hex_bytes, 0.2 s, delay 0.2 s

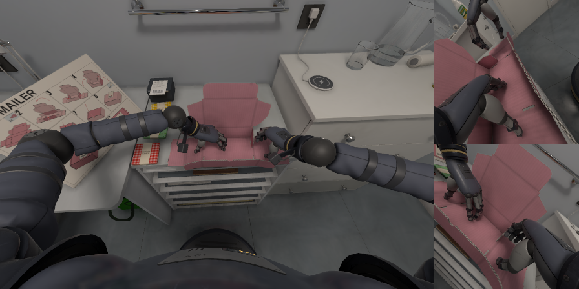R 172 499 338, -15 97 18, -30 -21 93, 51, tips 15 14 124, 21 81 125, 4 80 125, -12 80 122, -27 83 110. L -28 558 368, -1 100 5, -99 0 -14, 96, tips 16 12 123, 21 -104 125, 4 -106 125, -12 -107 121, -28 -103 103. Base. Camera 1355, 0 82 57, 100 0 0

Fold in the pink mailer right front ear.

7EE71B77E72E8616C5787800800800800800800800800800800800800800800800800800800800800800000800800800800800800800800800800800800800800800800800800
